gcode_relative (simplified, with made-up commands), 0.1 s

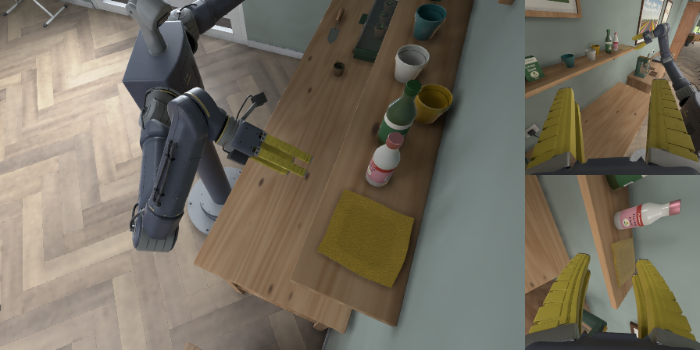R 500 -556 657, 83 -18 -53, 40 -47 79, 72. L 467 278 746, 29 -95 -14, -94 -30 12, 110. Camera 495 -898 1260, -10 47 -88, 100 5 -9

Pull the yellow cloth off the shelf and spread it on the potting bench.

T1 G91 G1 X1.8 Y-18.3 Z-6.3 A-4.5 B0.9 C-0.5 S68.2
